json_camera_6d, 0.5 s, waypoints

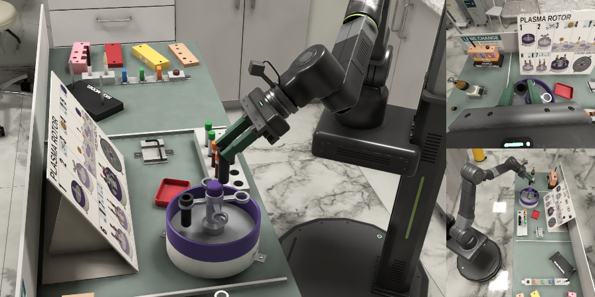R 5 -1 1166, -75 64 17, -29 -55 79, 28. Base. Camera 932, 4 -83 -56
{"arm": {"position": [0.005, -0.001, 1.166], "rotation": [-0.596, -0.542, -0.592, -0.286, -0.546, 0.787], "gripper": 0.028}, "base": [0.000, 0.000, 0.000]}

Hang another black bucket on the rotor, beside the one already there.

{"arm": {"position": [-0.001, 0.056, 1.171], "rotation": [-0.592, -0.533, -0.605, -0.306, -0.545, 0.780], "gripper": 0.023}, "base": [0.000, 0.000, 0.000]}
